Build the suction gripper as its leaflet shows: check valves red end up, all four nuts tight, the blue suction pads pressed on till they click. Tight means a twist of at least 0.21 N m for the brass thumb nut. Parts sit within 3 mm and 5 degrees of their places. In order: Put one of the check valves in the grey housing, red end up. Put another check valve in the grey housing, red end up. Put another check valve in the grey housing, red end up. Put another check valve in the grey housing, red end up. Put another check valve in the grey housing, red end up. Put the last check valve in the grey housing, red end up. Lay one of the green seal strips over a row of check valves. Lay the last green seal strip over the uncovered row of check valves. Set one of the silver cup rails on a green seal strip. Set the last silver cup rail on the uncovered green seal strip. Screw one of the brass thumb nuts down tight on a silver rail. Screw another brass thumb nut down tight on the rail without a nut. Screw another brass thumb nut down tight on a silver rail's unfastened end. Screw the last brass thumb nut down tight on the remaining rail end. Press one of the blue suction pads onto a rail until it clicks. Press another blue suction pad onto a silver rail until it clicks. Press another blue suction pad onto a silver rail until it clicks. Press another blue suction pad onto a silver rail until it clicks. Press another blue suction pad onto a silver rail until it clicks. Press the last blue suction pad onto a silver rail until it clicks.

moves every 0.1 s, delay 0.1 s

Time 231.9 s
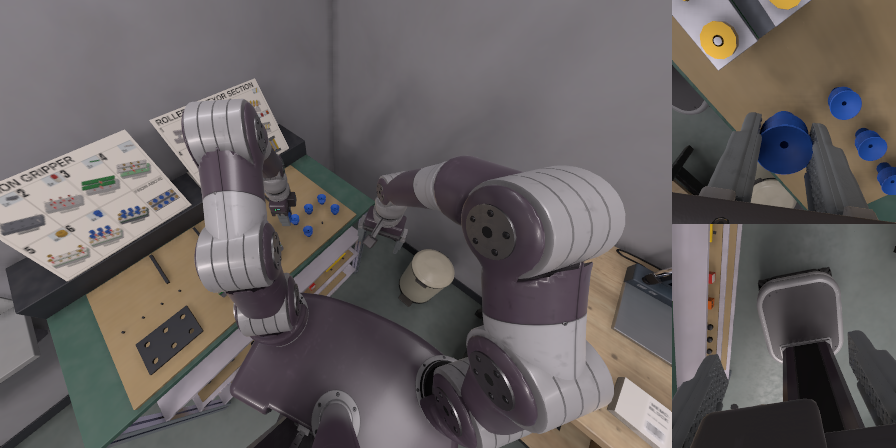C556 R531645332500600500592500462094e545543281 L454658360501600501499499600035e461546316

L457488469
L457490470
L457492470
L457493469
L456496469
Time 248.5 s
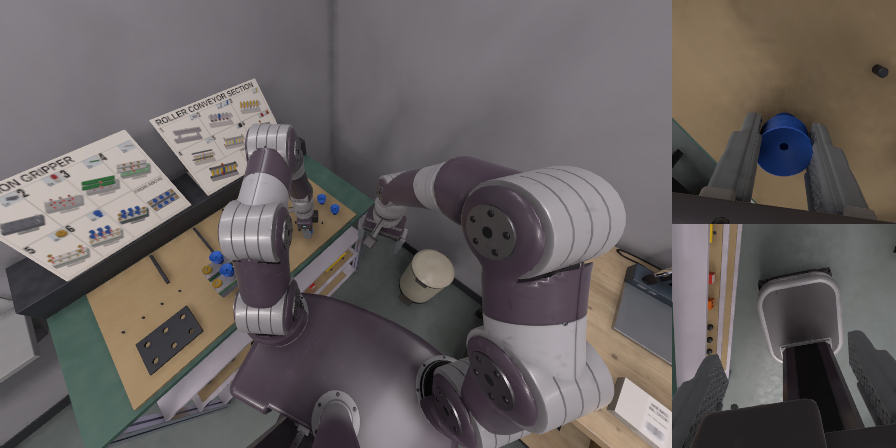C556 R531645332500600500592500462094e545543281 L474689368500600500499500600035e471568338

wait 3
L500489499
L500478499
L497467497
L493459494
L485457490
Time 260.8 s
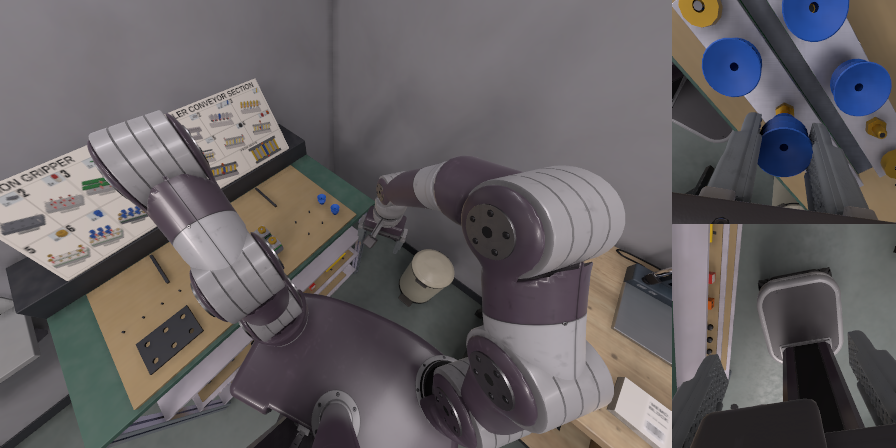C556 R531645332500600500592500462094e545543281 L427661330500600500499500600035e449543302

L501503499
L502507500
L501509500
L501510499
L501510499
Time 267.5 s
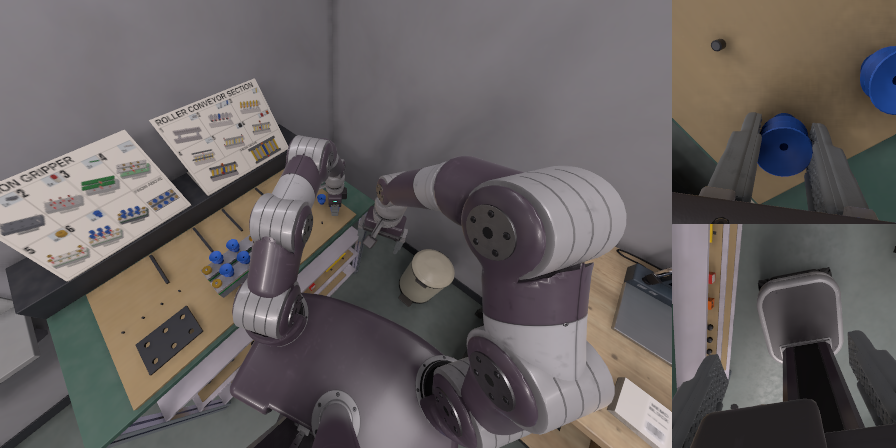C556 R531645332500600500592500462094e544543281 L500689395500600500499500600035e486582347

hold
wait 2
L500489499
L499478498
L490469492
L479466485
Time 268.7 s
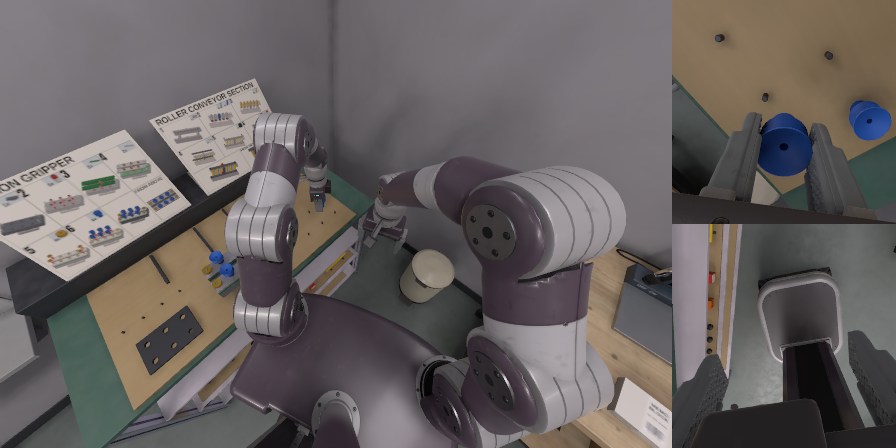C556 R531645332500600500592500462094e545543281 L481668383500600501499499600035e473559334

L458484473
L457486472
L458487473
L458488472
L457489472
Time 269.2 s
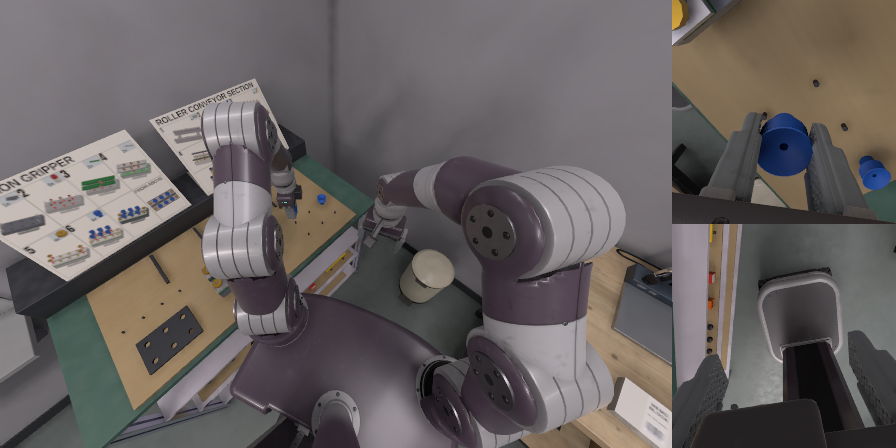C556 R531645332500600500592500462094e545543281 L457660370500600501499499600035e461550322

L456491472499500500500
L457493472
L458497472
L460500474
L469505480
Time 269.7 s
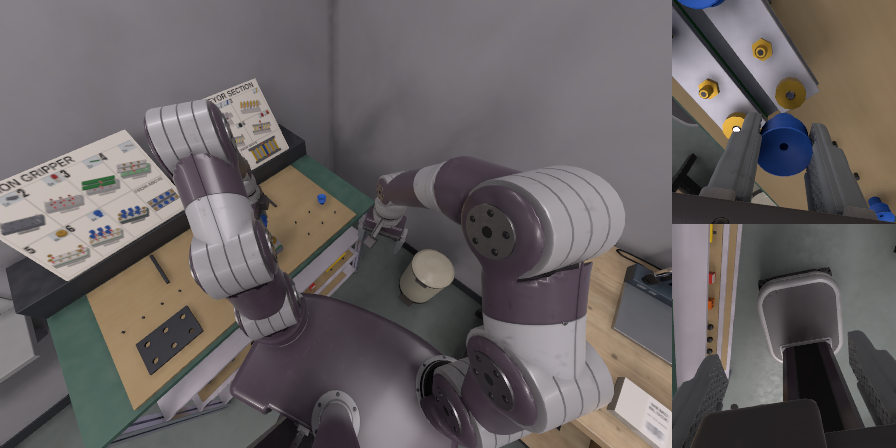C556 R531645332500600500592500462094e545543281 L434657356501600500499500600035e450547314

L480510487
L491507493
L498502497
hold
hold
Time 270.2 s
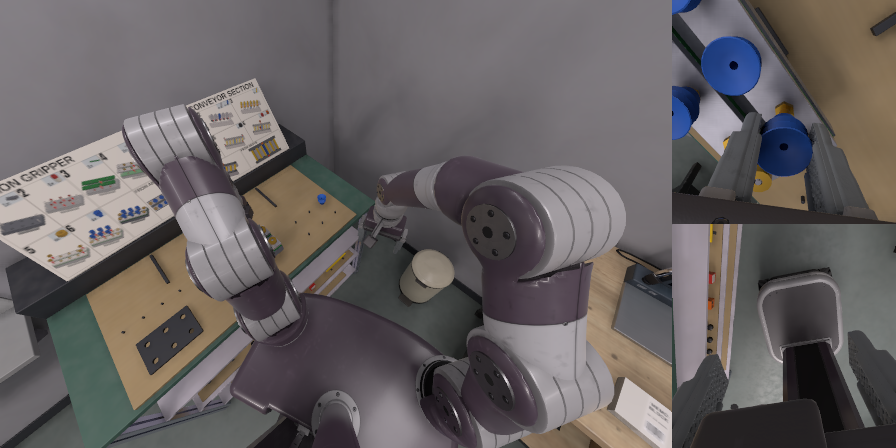C556 R531645332500600500592500462094e545543281 L426660351500600500499500600035e447548314

hold
L500503499
L500507499501500500500
L500509499
L501509499
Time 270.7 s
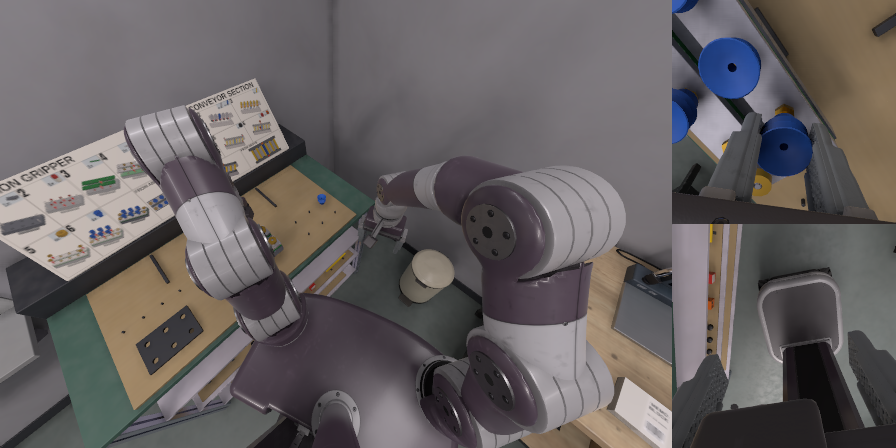C556 R531645332500600500592500462094e545543281 L426663351500600500499500600035e446550315

L501510499
L501510499
L500506499
hold
hold
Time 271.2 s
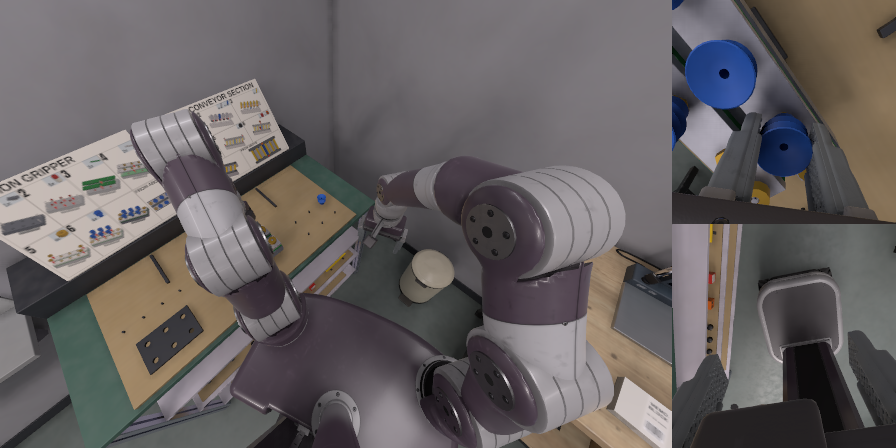C556 R531645332500600501592500462094e544543282 L426666352500600500499500600035e445551318

hold
L500501499
L500498499
L500497499
hold
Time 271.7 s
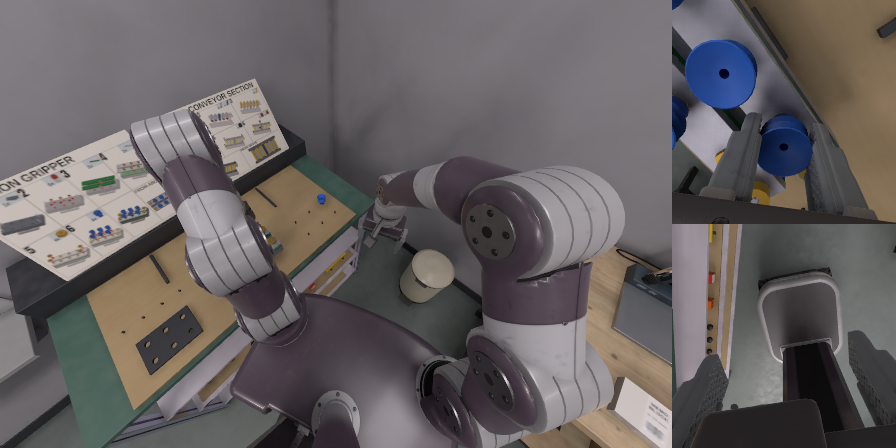C556 R531645332500600500592500462094e545543281 L426666351500600500499500600035e446551316

hold
L500497499500500500511
hold
hold
hold
hold
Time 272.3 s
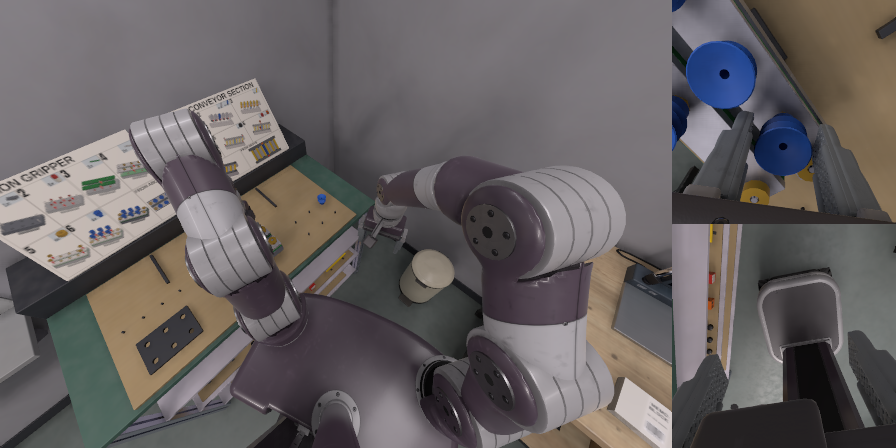C556 R531645332500600500592500462094e545543281 L426666351500600500499500600046e446551317

hold
L501487499
L503476500
L513474510
L525478523500500500508
L534489532
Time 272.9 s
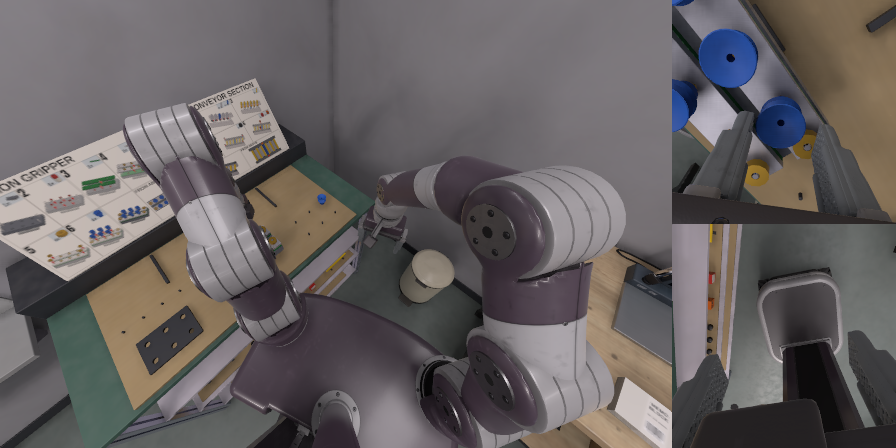C556 R531645332500600501592500462094e545543281 L430657355500600500499500600047e451546314

L538500537
L539505539
L540508538
L540510537
L540511537
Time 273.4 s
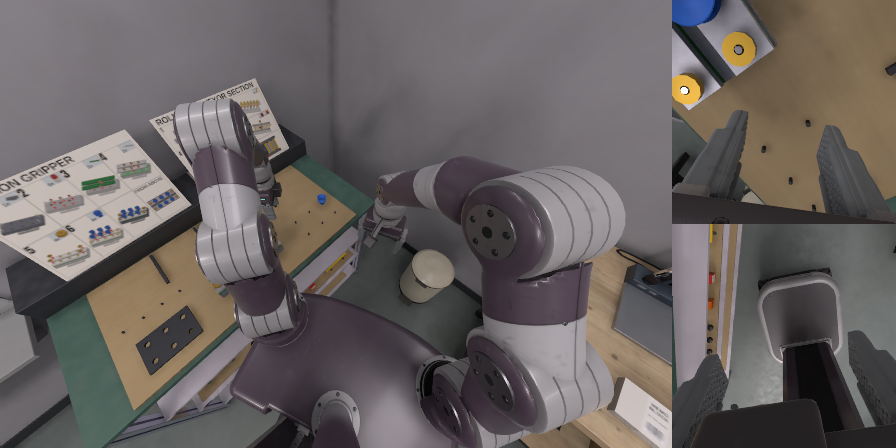C556 R531645332500600501592500462094e545543281 L450658375499600500499500600054e460553327

L540513537
L539515537
L538516537
L538518536
L537520534
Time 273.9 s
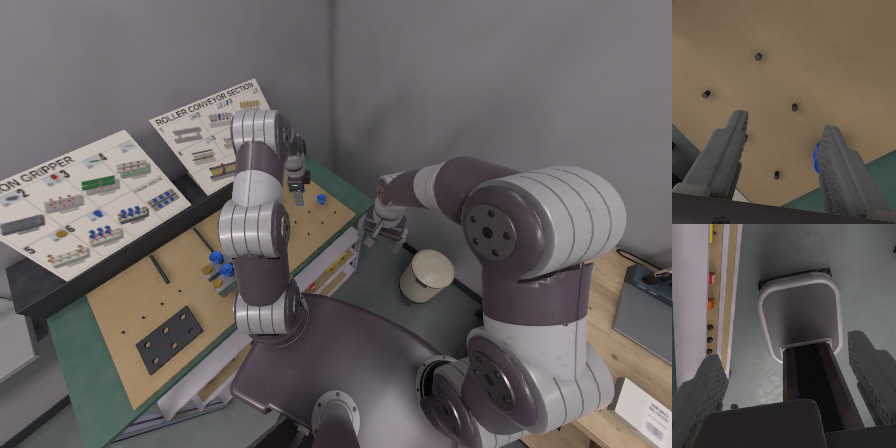C556 R531645332500600501592500462094e545543280 L471666395500600499499501600054e470567342

L534522532
L526523524
L517521514
L509512506
hold
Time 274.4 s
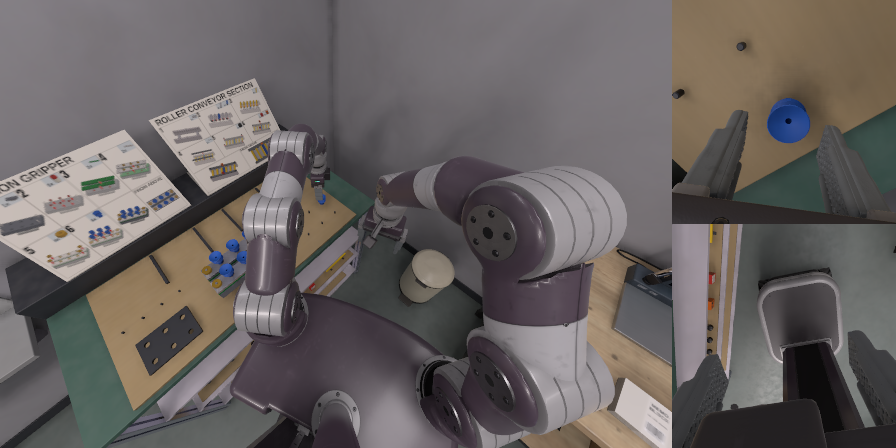C556 R531645332500600501592500462094e544543280 L485678408500600499499501600054e477582351

hold
hold
hold
L501506500
L501513500
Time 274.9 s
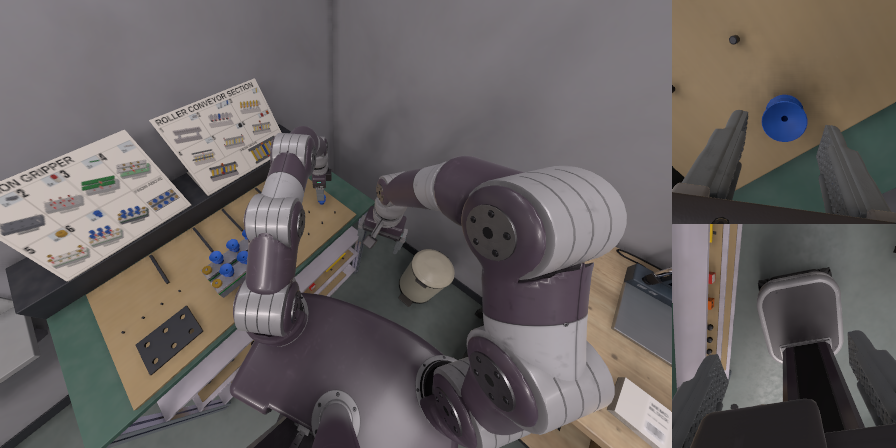C556 R531645332500600500592500462094e544543280 L485678408500600500499500600054e477583351

L501516499
L500516498
L500515498
L500513499
L501507499
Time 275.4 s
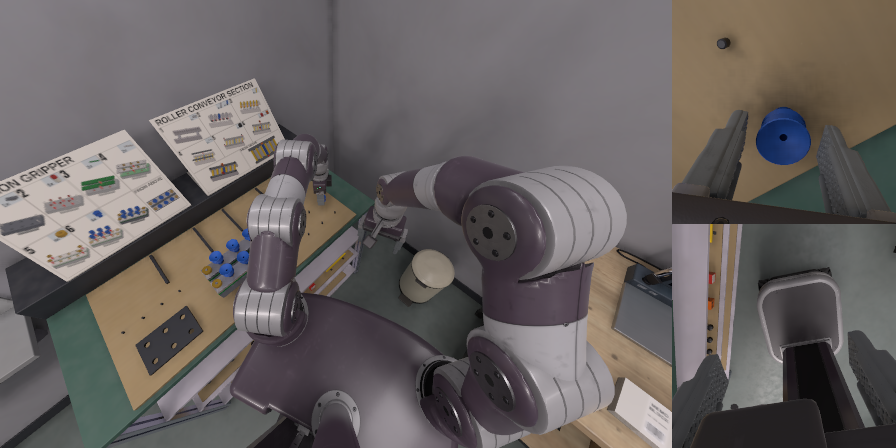C556 R531645332500600500592500462094e545543280 L485687408500600500499500600054e477589353

hold
hold
L500498499500501500460
L500499499500501500460
L500499499500500500460
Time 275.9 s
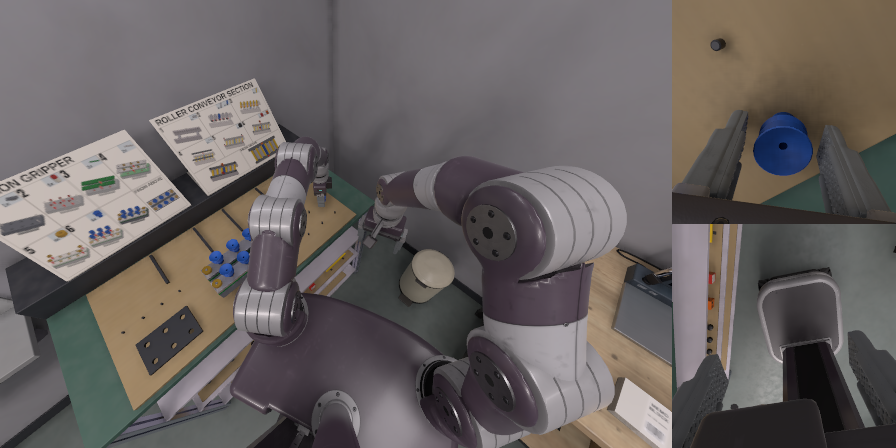C556 R531645332500600500592500462094e544543280 L486688409500600500500500600035e477589353

L500499499500500500490
L500499499500500500490
L500499499500500500490
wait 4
L501490498
L499479497
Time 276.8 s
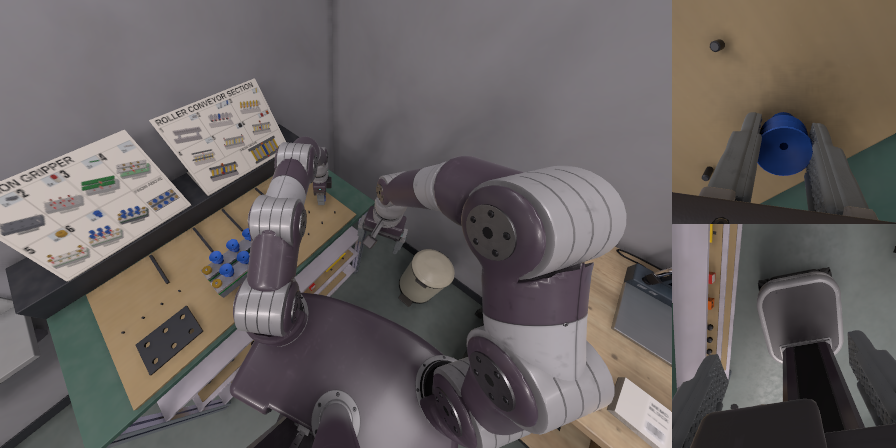C556 R531645332500600500592500462094e544543280 L485688408500600500500500600035e477588353

L493471488
L486468477
L480470468
L476473463
L474477461
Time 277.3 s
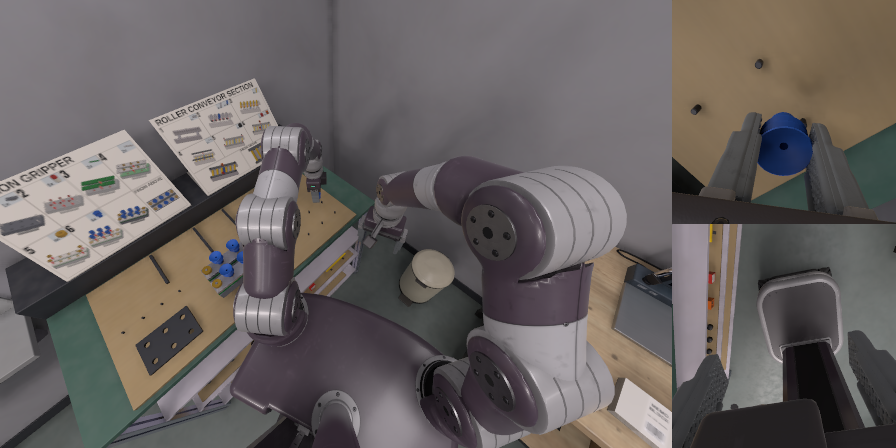C556 R531645332500600500592500462094e544543280 L478673398501600501500499600035e472569343

L474479460
L474481459
L473482458
L473483458
L473485458
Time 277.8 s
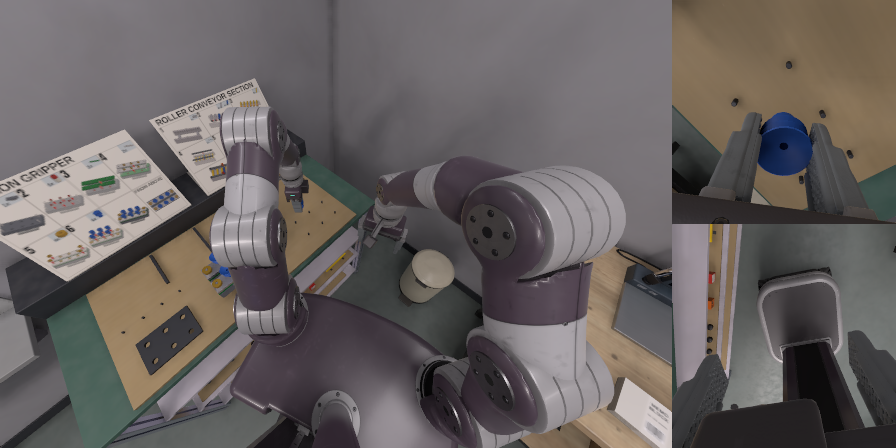C556 R531645332500600500592500462094e545543281 L463663377501600501500499600035e464553327

L472486458
L472487458
L472490457
L472492457
L473496458
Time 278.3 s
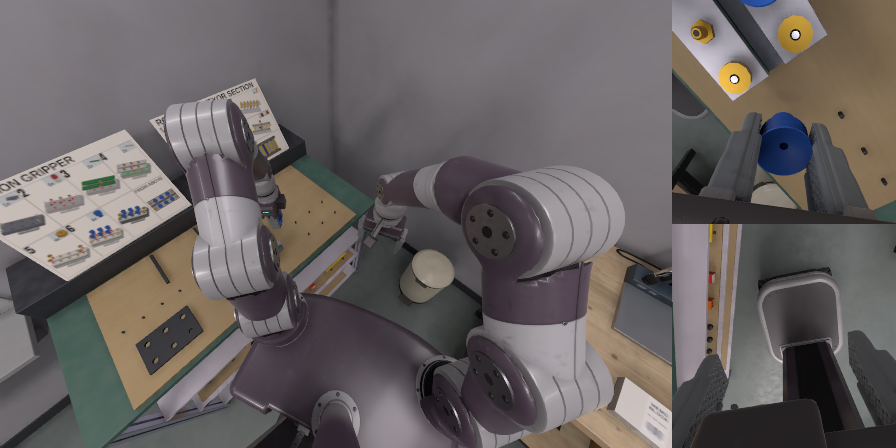C556 R531645332500600500592500462094e545543281 L448657355501600501500499600035e458544311

L475501461
L481508471
L489512482
L495509491
hold
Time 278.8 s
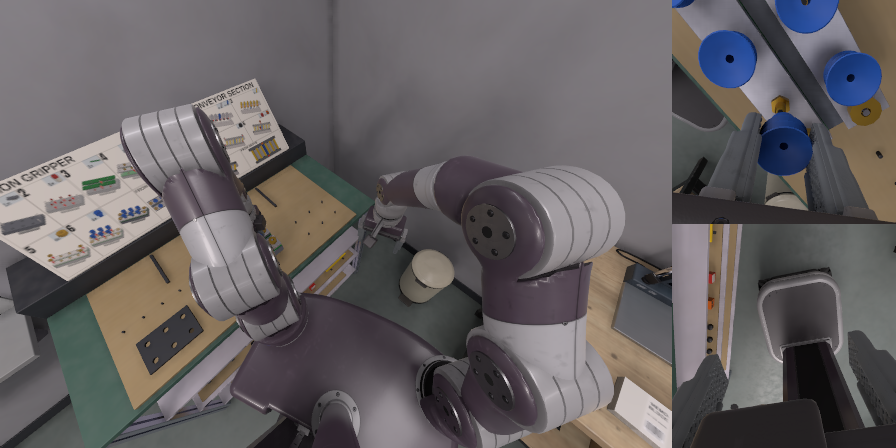C556 R531645332500600500592500462094e545543281 L437660340501600500500500600035e454544307

hold
hold
hold
hold
L501503500
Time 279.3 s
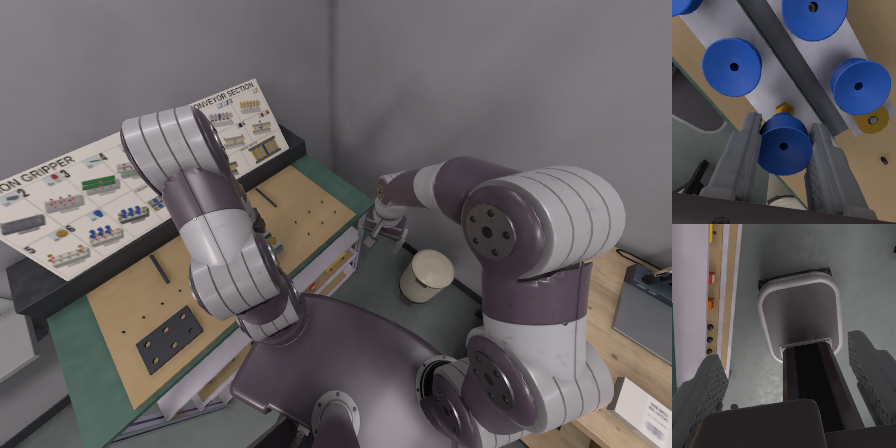C556 R531645332500600500592500462094e545543281 L437660340500600500500500600035e454544307

L501507500500499500500
L501509500
L501509499
L501510499
L500511499
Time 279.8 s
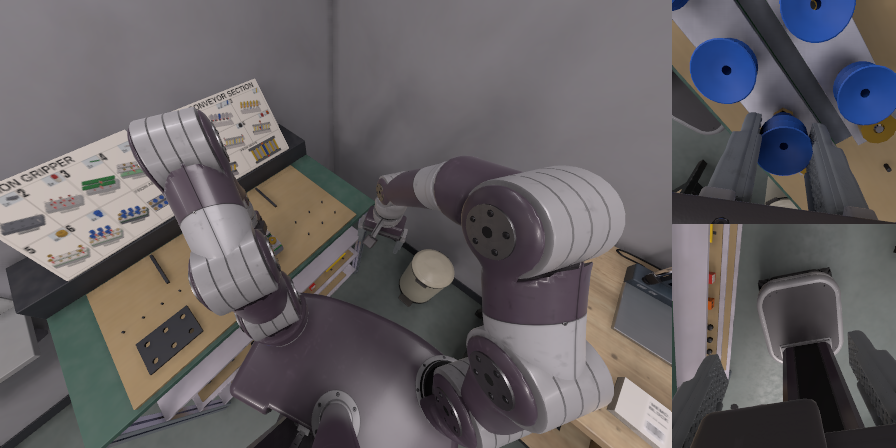C556 R531645332500600501592500462094e545543281 L437666341500600500499500600035e452547311

L500506498
L500505498
hold
hold
L500501499
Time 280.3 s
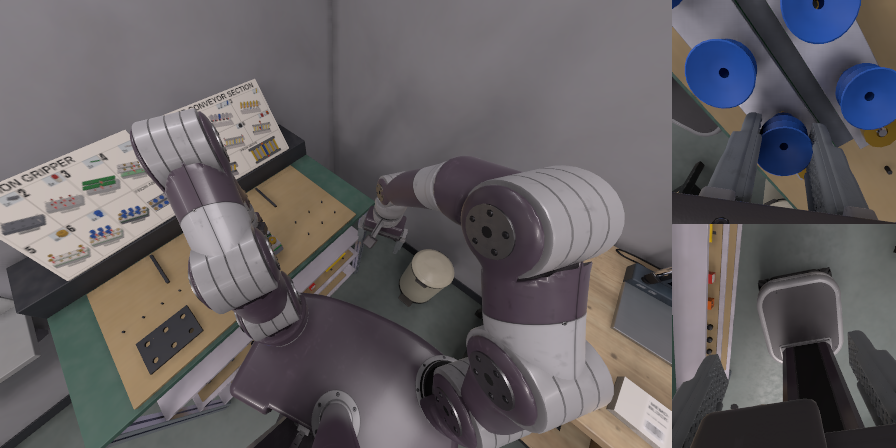C556 R531645332500600501592500462094e544543281 L437666341500600501499499600035e451547311

L500498499
L500497499
hold
hold
L500497499499500500511
hold
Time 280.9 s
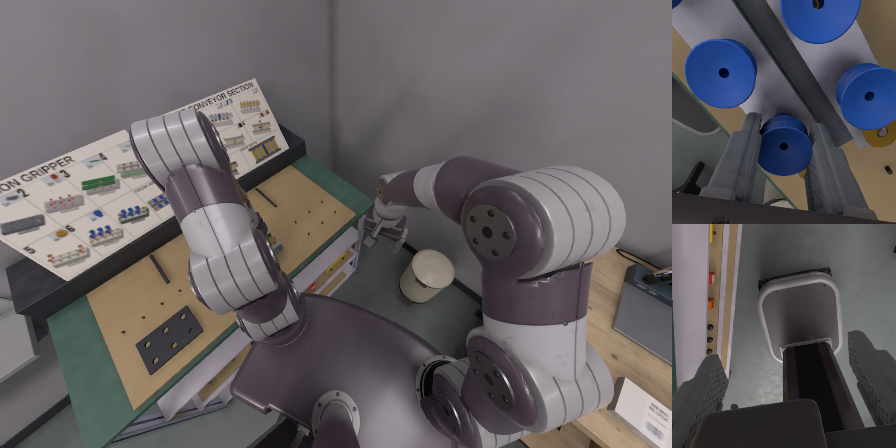C556 R531645332500600500592500462094e545543281 L437666340500600501499499600037e452547310

hold
hold
hold
hold
L501491499
L501481499
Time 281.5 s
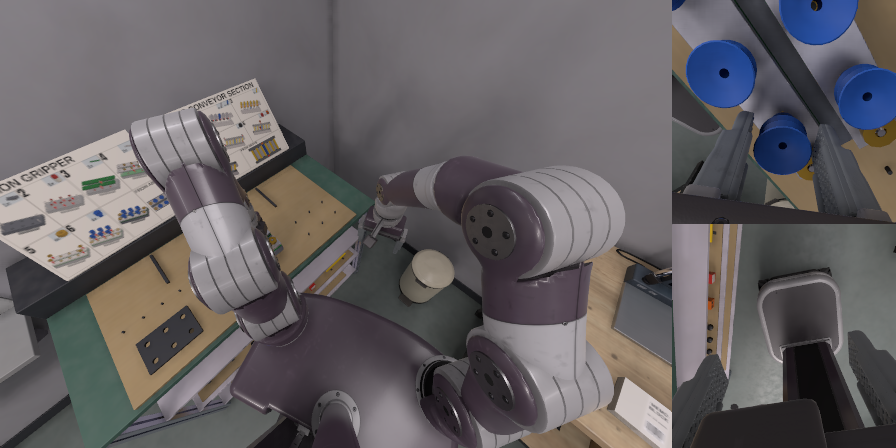C556 R531645332500600500592500462094e545543281 L437665340500600500499500600046e452546309

L501472498
L501467498500500500507
L502465497
Re500501500 L502464496500500500513e511484478
Re500502500 L502464495e510483480
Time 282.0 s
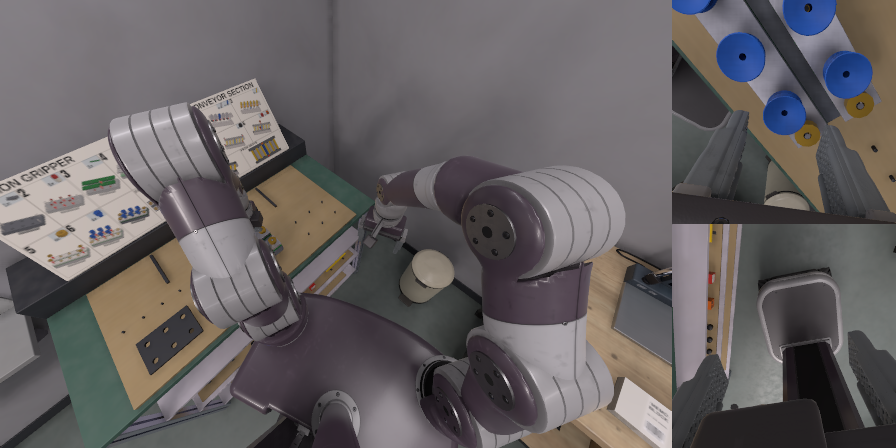C556 R531645332500600500592500462094e545543281 L438649340500600501499499600064e459538297

Re500502499 L503466495500500500506e510485481
L503472495
L503479495
L502488497499500499500
hold
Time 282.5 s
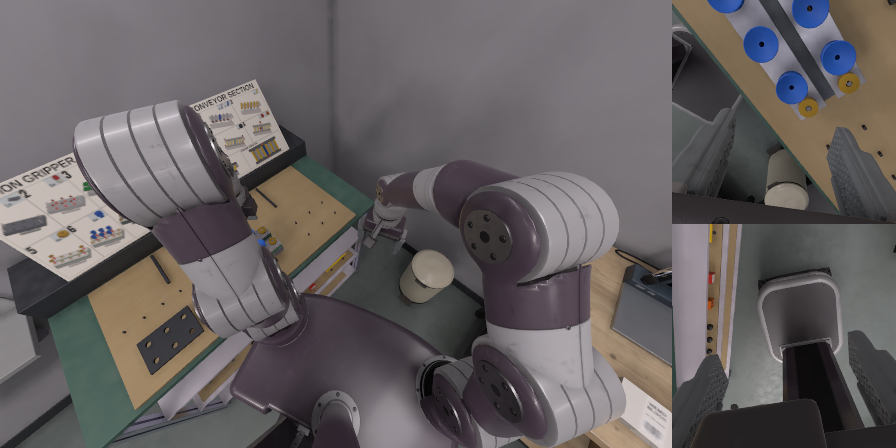C556 R531646332500600500592500462094e545544281 L439635338500600501499499600070e463534289

hold
hold
hold
hold
hold
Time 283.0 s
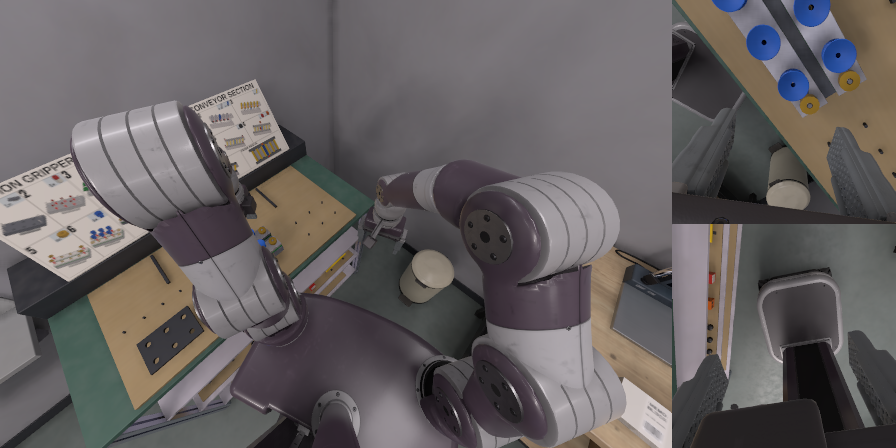C556 R531646332500600501592500462094e545544281 L439634338500600500499500600070e463534289

hold
hold
hold
hold
hold
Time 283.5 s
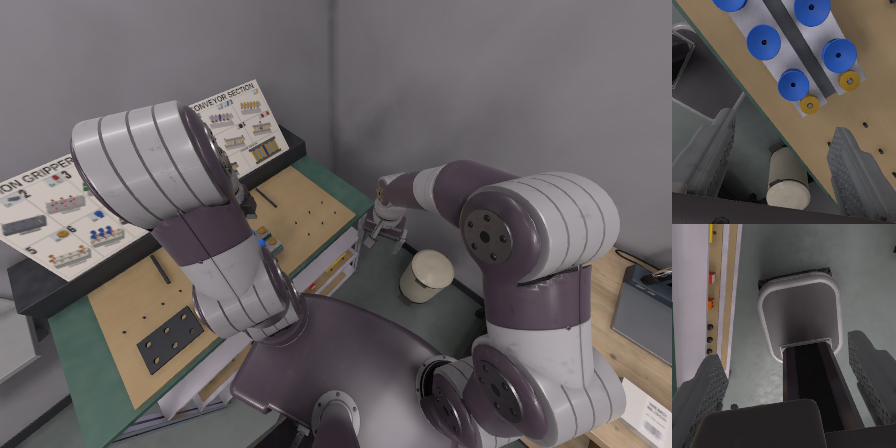C556 R531646332500600500592500462094e545544281 L439634338500600500499500600070e463534289

done
